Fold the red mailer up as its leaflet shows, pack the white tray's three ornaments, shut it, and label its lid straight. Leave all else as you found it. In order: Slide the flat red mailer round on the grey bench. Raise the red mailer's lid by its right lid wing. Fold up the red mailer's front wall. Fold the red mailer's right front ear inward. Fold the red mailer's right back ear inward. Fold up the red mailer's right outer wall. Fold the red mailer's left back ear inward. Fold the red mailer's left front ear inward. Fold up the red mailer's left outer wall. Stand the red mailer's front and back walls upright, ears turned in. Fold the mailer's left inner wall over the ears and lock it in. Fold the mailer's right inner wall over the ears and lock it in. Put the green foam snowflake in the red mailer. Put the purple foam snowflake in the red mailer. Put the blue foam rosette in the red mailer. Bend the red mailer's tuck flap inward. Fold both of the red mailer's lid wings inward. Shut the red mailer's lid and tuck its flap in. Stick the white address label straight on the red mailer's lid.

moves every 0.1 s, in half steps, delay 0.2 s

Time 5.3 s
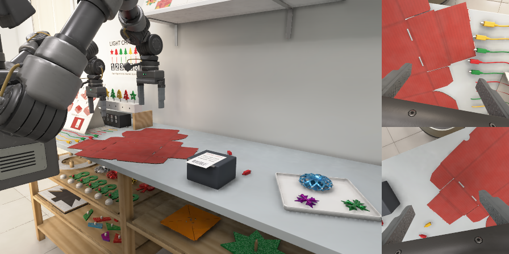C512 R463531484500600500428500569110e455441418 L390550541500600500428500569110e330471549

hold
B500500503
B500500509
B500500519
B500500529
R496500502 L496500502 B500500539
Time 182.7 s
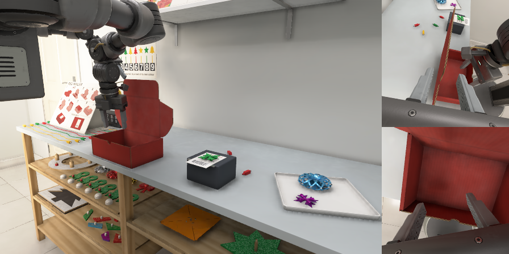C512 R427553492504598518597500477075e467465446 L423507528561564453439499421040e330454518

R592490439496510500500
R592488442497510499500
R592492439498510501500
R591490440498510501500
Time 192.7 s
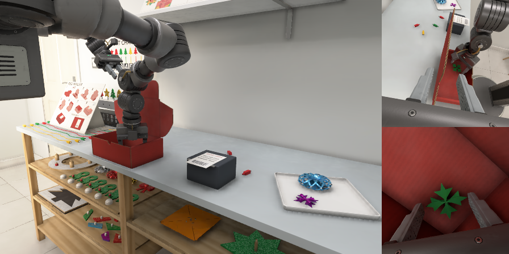C512 R445578481497599512597500524075e486481436 L423506527560564453439499421040e330454518

R519406484504506500500e535430481
R549436463503514501500e559454457
R575470441501520502500e575478439
R588488434503524501500
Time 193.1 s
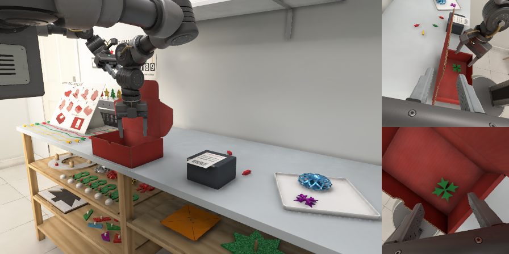C512 R447558479497599516598499522075e491466433 L423506527561564453439499421040e330454518

R591498431503526501500
R589498432503526501500
R587498433503524501500
R590498433502526499500
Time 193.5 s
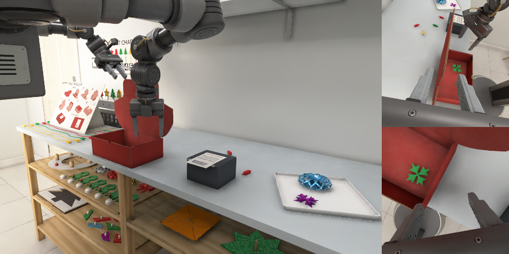C512 R465555465499598519600500504075e507463419 L424506527560564453439499421040e330454518

R594500433502528499507
R593500436502528499500e546494408
R594500438502530499500e541496406
R593500441502534499500e535500407
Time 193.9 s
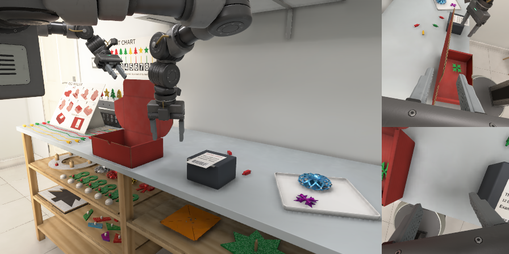C512 R484555451503598520599500485082e520464400 L423506527561564453439499421040e330454518

R594500442500534500500e527500411
R596502442500534500500e522500413
R598502441500534500500e518502413
R601500442502536499500e513502418
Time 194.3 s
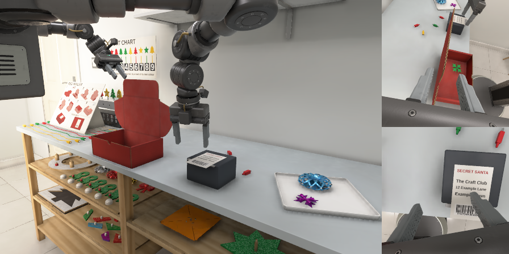C512 R504555439508598520593500462082e527463380 L423506527560564453439499421040e330454518

R598502441502536499500e509506422
R599500442501534497500e504502427
R598504445499532498500e501504439
R599506447499530498500e499504449
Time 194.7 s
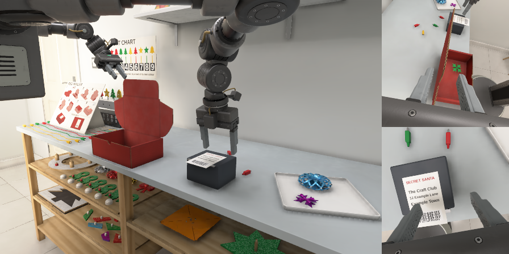C512 R524555426513597518580501440082e530464362 L424506527560564453439499421040e330454518

R600508449500528500500e498504456
R600508451502526499500
R602510454501524497500
R601512452501522497500
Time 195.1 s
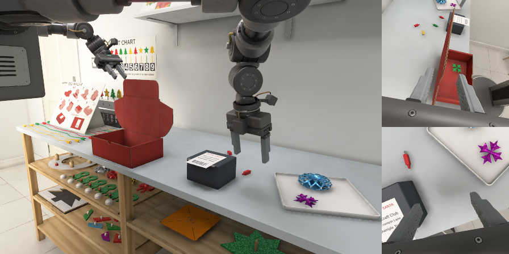C512 R545556415516598515565501424082e530464350 L423506527561564453439499421040e330454518

R602512454501522497500
R602512454501522497500
R581510465501518497500
R540504482
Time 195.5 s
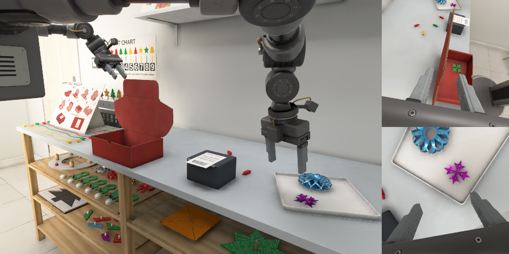C512 R566559405520597513552501415082e530466346 L423506527561564453439499421040e330454518

hold
R498498501
hold
hold
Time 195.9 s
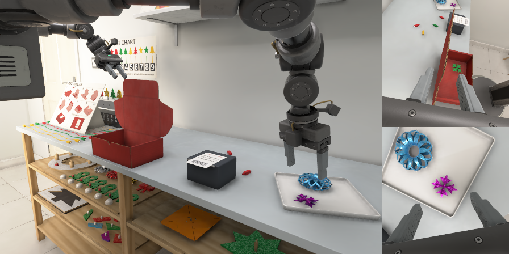C512 R574560402521597512547501412082e530467346 L424506527560564453439499421040e330454518

R507518505496490506484
R514538511490480512500
R519548515487474515500
R517550516489474514500
